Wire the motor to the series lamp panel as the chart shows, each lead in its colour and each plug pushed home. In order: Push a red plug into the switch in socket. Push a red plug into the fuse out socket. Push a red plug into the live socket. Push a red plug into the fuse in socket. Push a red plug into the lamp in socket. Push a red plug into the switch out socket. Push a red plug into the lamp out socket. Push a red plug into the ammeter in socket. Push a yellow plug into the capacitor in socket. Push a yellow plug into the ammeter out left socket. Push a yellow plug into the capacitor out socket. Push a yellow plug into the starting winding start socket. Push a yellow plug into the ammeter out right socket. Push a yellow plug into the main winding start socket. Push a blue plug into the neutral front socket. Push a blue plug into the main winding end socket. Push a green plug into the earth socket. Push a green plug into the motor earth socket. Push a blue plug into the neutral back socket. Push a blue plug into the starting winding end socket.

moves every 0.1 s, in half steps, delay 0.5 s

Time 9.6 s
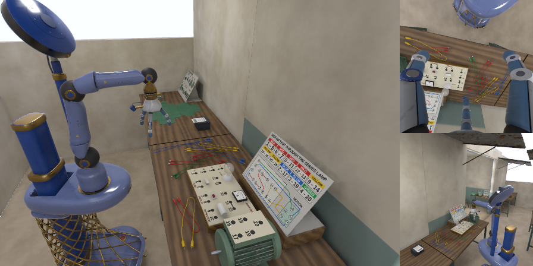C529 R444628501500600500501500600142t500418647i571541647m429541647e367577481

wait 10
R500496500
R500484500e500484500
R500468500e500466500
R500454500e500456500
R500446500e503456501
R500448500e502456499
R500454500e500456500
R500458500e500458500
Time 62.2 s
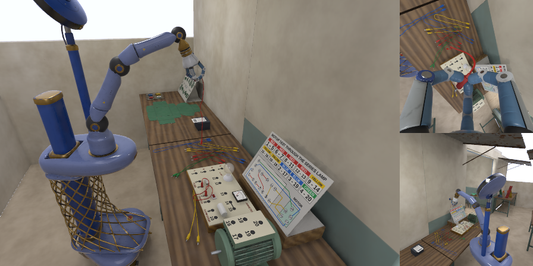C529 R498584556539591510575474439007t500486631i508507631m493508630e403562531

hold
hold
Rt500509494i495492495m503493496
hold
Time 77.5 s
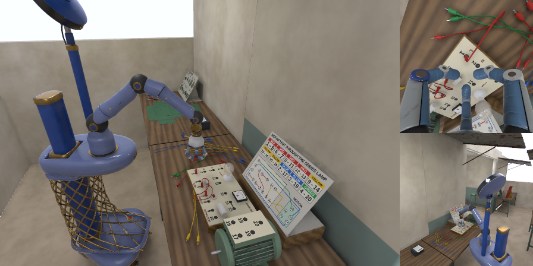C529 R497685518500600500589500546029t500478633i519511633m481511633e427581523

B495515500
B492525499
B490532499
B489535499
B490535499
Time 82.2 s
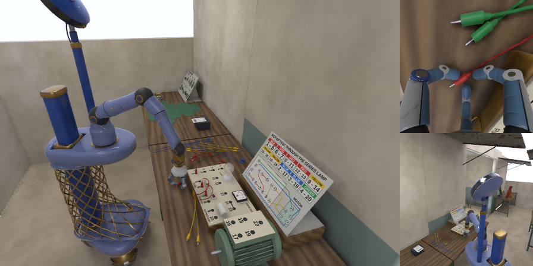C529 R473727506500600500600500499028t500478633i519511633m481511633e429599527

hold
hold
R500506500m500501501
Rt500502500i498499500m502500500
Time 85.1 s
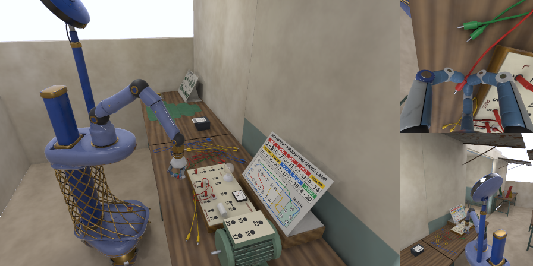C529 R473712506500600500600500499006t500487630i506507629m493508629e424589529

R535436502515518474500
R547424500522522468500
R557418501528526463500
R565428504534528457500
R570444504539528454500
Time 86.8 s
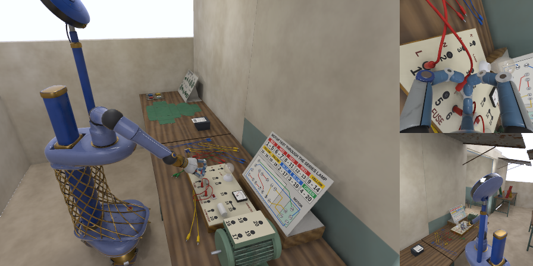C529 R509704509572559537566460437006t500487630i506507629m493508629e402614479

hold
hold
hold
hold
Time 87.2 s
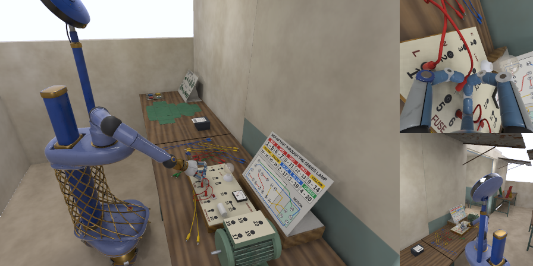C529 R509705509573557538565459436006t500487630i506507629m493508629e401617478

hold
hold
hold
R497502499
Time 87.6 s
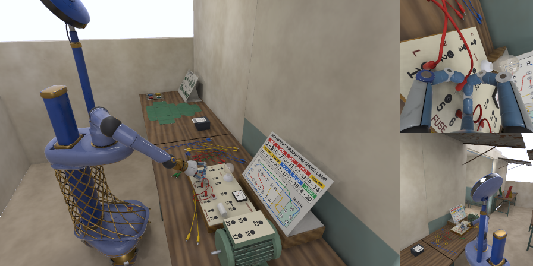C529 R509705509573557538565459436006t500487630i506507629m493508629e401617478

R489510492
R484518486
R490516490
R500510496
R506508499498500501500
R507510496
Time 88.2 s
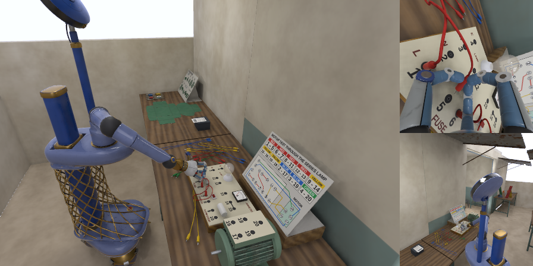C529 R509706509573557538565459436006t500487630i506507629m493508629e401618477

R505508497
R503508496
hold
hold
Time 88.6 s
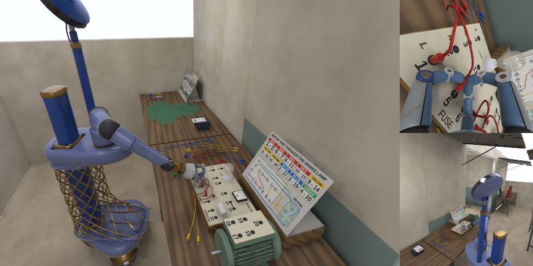C529 R507709507573557538565459436006t500487630i506507629m493508629e400620476

hold
hold
hold
hold
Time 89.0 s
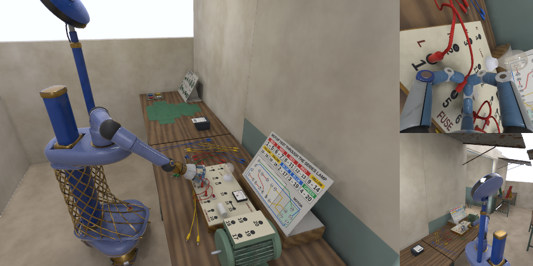C529 R508710507573558537565459436006t500487630i506507629m494508629e401621476

R498502496502500499500
R493500495502502499500
R487498493504506503500
R482496492507506505500t500511493i489490489m511489489
R480496488512504510500
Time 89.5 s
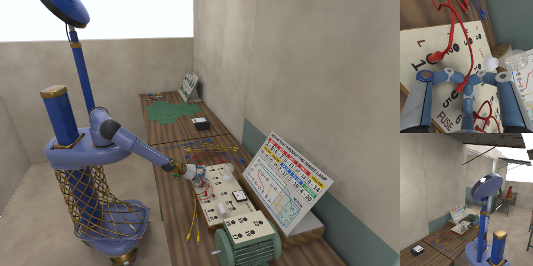C529 R508710506573558537565459436006t500487630i506507629m494508629e401621476

R483496484517500518500
R487498484512500530500t500514492i486491489m511488488
R492500486505500543500
R495498487497500549500i486492489m509488489
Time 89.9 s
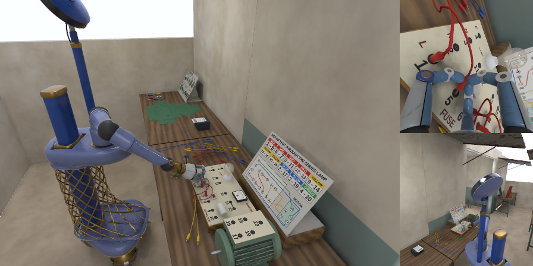C529 R506709506573558536563461434006t500487630i507507629m494508629e399621475

R497498486492500552500t500512493i486492490m507488490
R500500487485504553500i486492491m506488491
R502500490478506552500t500511494i487493492m504489492
R502502495473508551500t500510495i488494493m503489493
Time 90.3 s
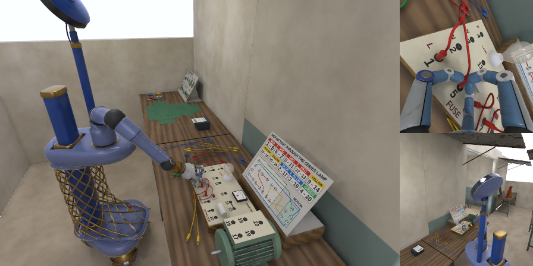C529 R503708505561568541569480431006t500487631i510505630m498509630e410607488

R503504496470510546500i489494494
R500504496465512541500t500509495i490495494m502490494
R499504494464512535500t500508496i492496496m501491495
R498504492468512526500t500507496i494497497m501491496
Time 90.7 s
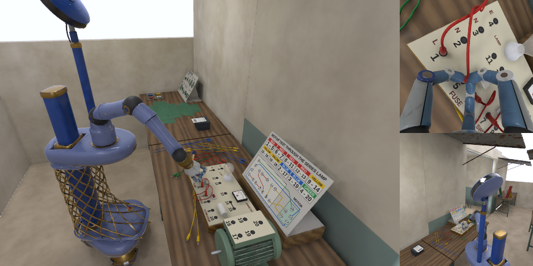C529 R503707502533588533572500430006t500487631i510505630m499510630e424603510

R498504492477512517500t500507497i496498498m500492497
R497506495t500506497i497499499m500493498
R497508495495502503500m499493498
Rt500505497i498500499m499494499
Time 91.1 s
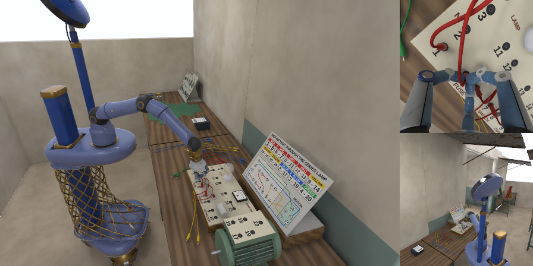C529 R502708501507599511565503424004t500488632i507503629m498509630e433608526

Ri498501499m498494499
R496506497t500504498
Rm499494499
R496506497t500505497i497500499m500493499
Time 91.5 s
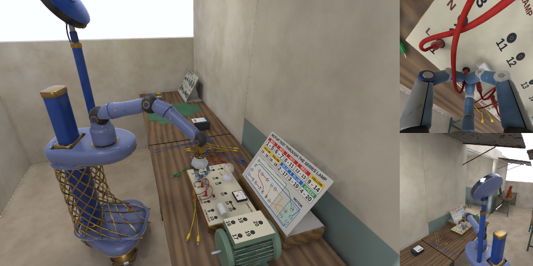C529 R502708500500600500561500421004t500488632i507502629m497509630e435611531

Rt500506497i496499499
hold
R500504500
R504502503
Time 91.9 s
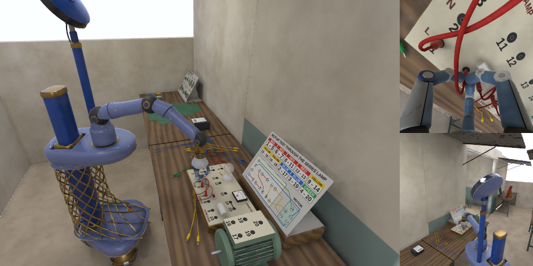C529 R502708500500600500561500421004t500488632i507503629m496510629e435611531

R503504501t500505497i497500499m500494499
R500506500i498500499m499494499
R500508500t500504498i499501500m499495500
Ri500501500m498495501
Rt500503498m498496501
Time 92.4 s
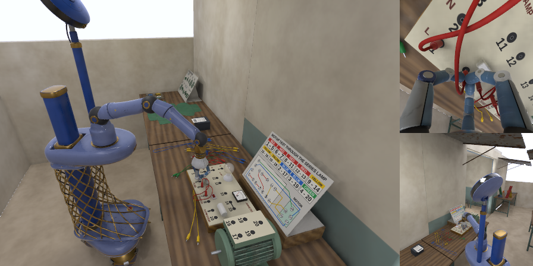C529 R502708500500600500561500421004t500488632i507502630m496510630e436611531

Rm498494500
hold
Rt500504498i498501499m499493499
Ri498500499m500494499
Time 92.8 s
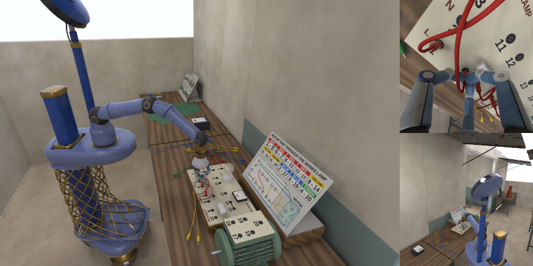C529 R503708500500600500561500421004t500488632i507502630m496510630e436612531

R499504498t500502498i500502500m498496500
R500500500t500497500i505505502m493499502
R499496498t500494501i508506503m489500503
R496492497t500494501i508505502m489501503
R495488498m491500502
R497490499m497500501
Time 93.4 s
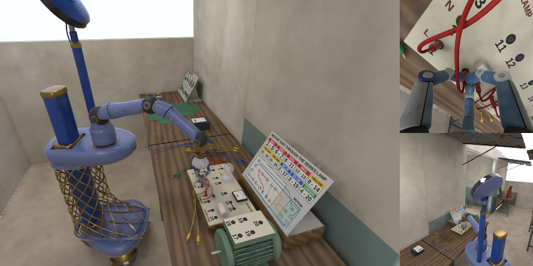C529 R503708500500600500561500421004t500488632i507502630m496510629e436612531

R499494498
hold
R500498500t500501500
hold
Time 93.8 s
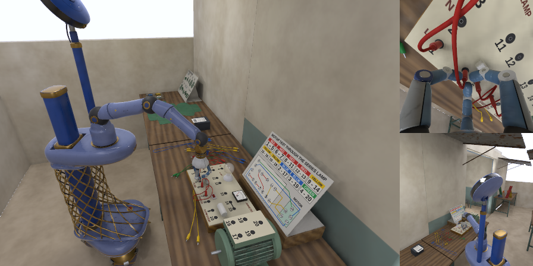C529 R503707500500600500561500421019t500482633i515508632m486510632e435611531

hold
hold
hold
hold
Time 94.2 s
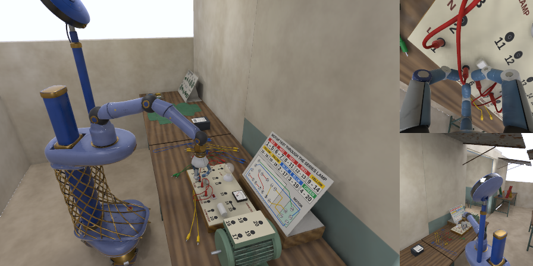C529 R502706500500600500561500421021t500481633i516509632m484509633e435610531

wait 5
R498500501t500503500i498499500m503498500
Rt500505500i496498500m505497500
R499500503
Rt500504500i496498500m505497500
Rt500504500i496498500m505497500
Rt500504500i496498500m505497500
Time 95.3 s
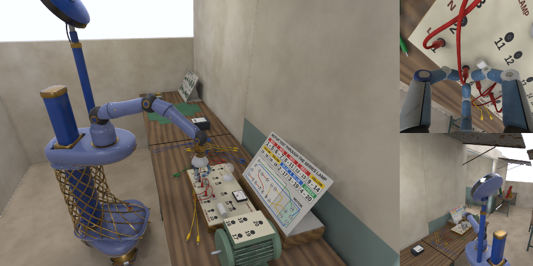C529 R502706500500600500561500421021t500482633i516509632m484509633e435610531

R499500498t500505500i496498500m505497499
R501502497t500505500i496498500m502499499
R501506497t500502498i497498498m504498497
R500512500t500508494i490494492m511493491
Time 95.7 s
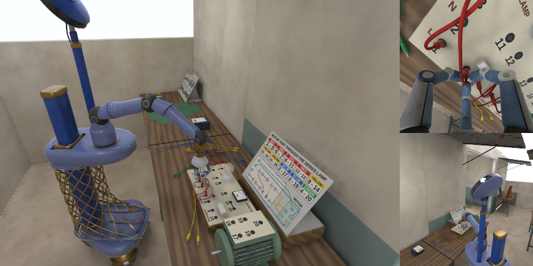C529 R502706500500600500561500421009t500488633i512507632m490506633e435610532

R500516500t500512490i484490486m517490485
R500518500t500514490i482489485m519489484
R500522500
R500522500
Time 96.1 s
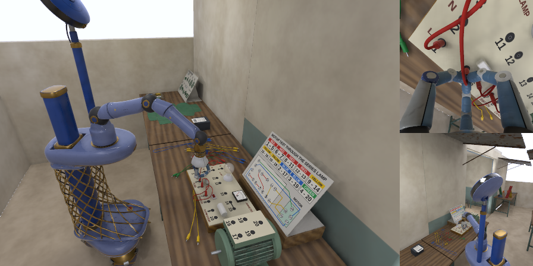C529 R502706500500600500561500421002t500492633i509506633m493505633e435610531

R500520500
R500520500
hold
hold
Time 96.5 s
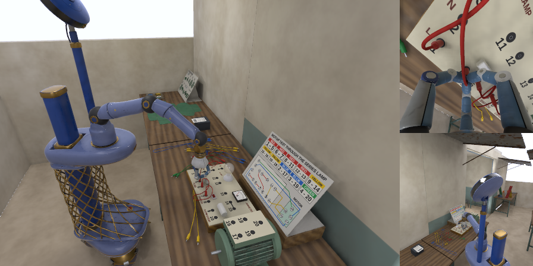C529 R502708500500600500561500421002t500491633i509505633m493504633e436611531

R500510500t500512491i484491486m516490485
R500500500t500502496i494496493m506497493
R500498500t500491499i506503498m493504498
R500496500t500487501i510506500m488507500
R500494500t500487501i512507502m486508502
R500492500t500494501i507504502m492505502
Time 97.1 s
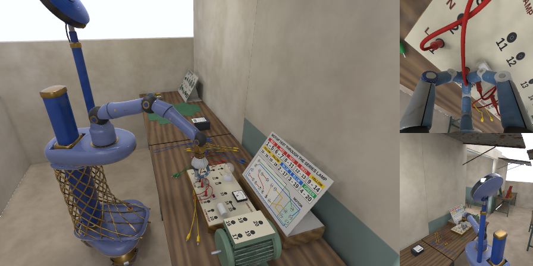C529 R502708500500600500561499421002t500491633i509505633m493504633e435611531

R500482500m497502501
R500470500
R500452500
R498438501
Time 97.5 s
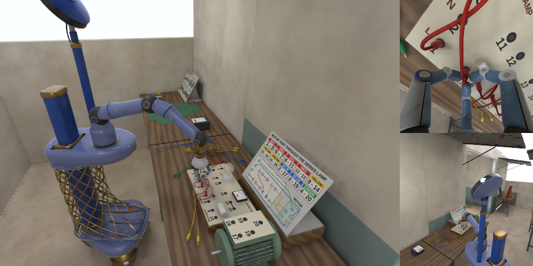C529 R502707500500600500561500421024t500479633i517509632m483510632e435611531

R500432500
R500434500
R500448500
R500462500
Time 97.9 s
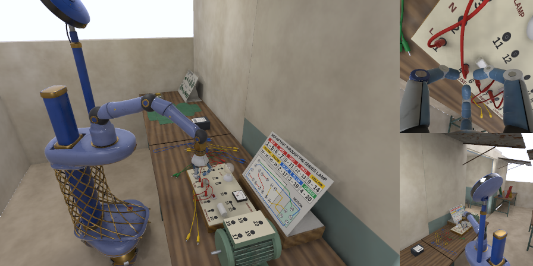C529 R502701500500600500561500421029t500478633i519511633m480512633e434607532

R500480500
hold
hold
hold
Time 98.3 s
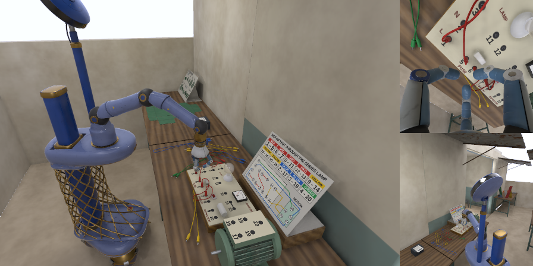C529 R502687500500600500561500421029t500478633i519511633m480512633e432601532

B501499500
B506496500
B513492500
B519488500
B524484500
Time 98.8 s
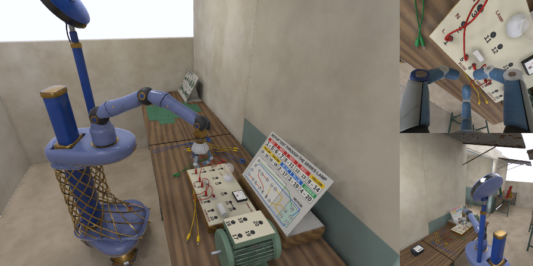C529 R502685500500600500561500421029t500478633i519511633m480512633e431600532

B530480500
B535477500
B538475500
B539474500
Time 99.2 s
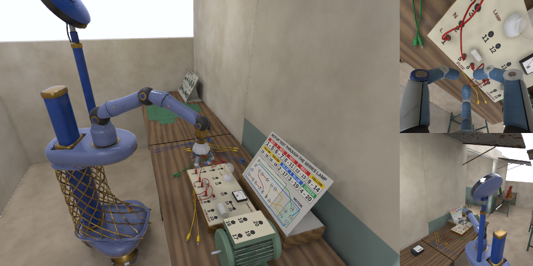C529 R506685498500600500561500421029t500478633i519511633m480512633e436600529

B540473500
B541473499
B539474499
B537476500
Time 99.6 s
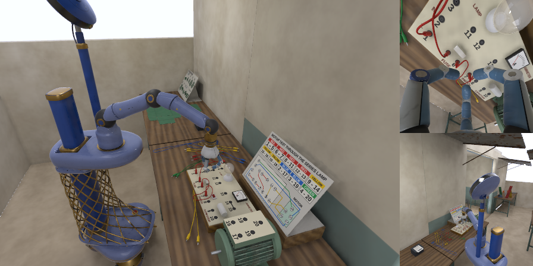C529 R519685488500600500561500421029t500478633i519511633m480512633e450600519

B533478500
B528481500
B523485500
B516489500
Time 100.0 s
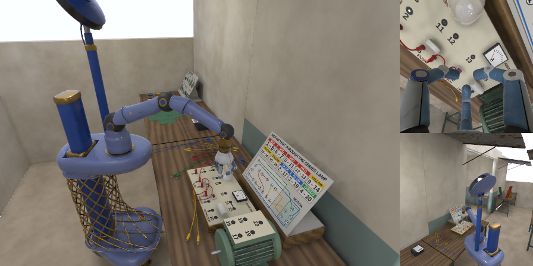C529 R534685478500600500561500421029t500478633i519511633m480512633e463600510

B510493500
hold
R498498501
hold
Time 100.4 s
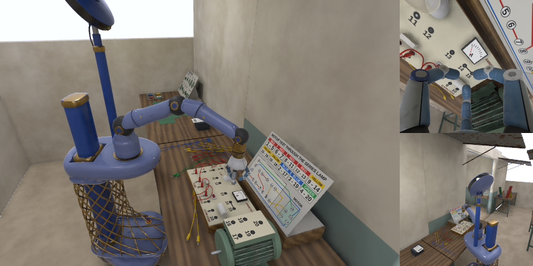C529 R549685467500600500561500421029t500478633i519511633m480512633e479600499

hold
hold
hold
R498498513500494500500
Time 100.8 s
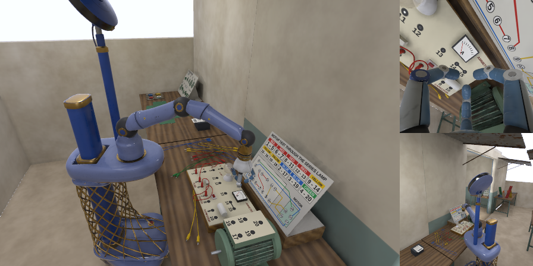C529 R553685465500600500561500421029t500478633i519511633m480512633e482600497

R497498529500486500500
R495496555500474500500
R493494576500462500500
R491492598500452500500
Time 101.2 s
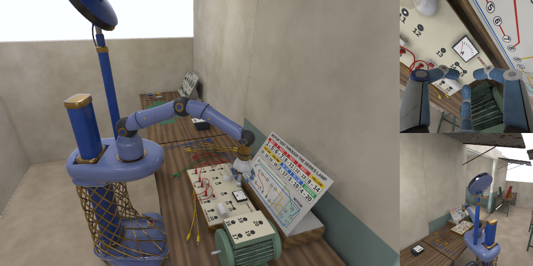C529 R553685465500600500561500421029t500478633i519511633m480512633e482600497

R490492609500446500500
R490494617501442502500
R490496617501442502500
R489506615501444502500
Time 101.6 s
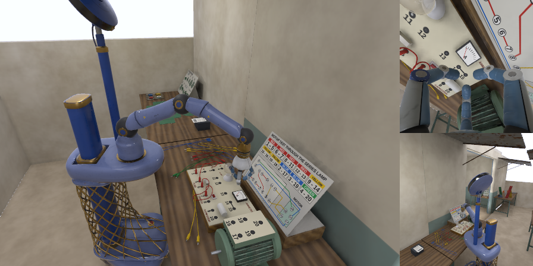C529 R552684473500600500572500430029t500478633i519511633m480512633e480595503

R490516612501444502500
R490530609501446502500
R491542607500448500500
R490550605502448499500
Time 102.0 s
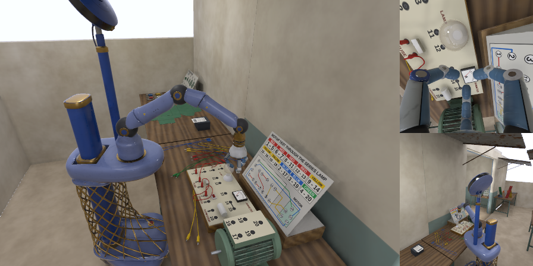C529 R550683497500600500594500465029t500478633i519511633m480512633e476588513

R490556605502448499500
R490556600500450500500
R492556600500452500500
R492556600502452499500
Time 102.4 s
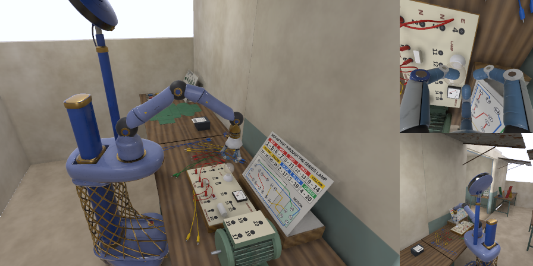C529 R547688521500600499600500505029t500478633i519511633m480512633e475588522

R489556594503452501500
R492552579502460499500
R494544562502470499500
R497530540500480500500
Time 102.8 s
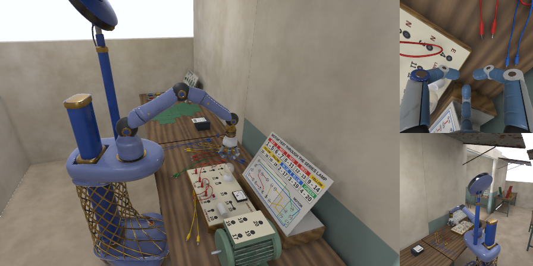C529 R545698540500600499592500538029t500478633i519511633m480512633e477593529

R499518519500490500500
R499510507
hold
hold
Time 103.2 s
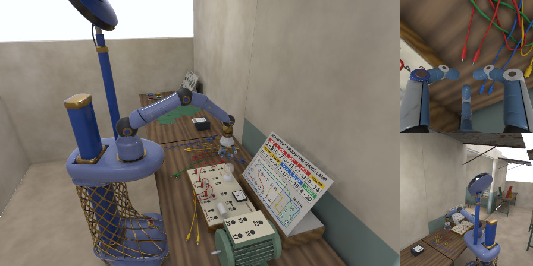C529 R543711562500600500573500569029t500478633i519511633m480512633e480605538

hold
hold
hold
R497510504500496500500
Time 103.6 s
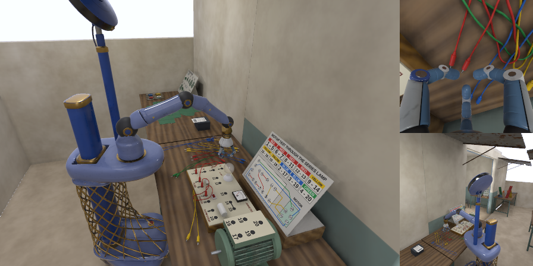C529 R543715566500600500568501574029t500478633i519511633m480512633e481608540

R495522507500494500500
R494536510502490499500
R494542510501488497500
R493540508
R496530505500496500500
R495518496
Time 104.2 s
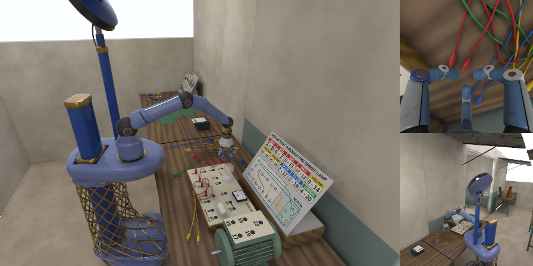C529 R543716566500600500567500574029t500478633i519511633m480512633e481608540

R493510490
R492510489
R492510489
R496512493t500496503
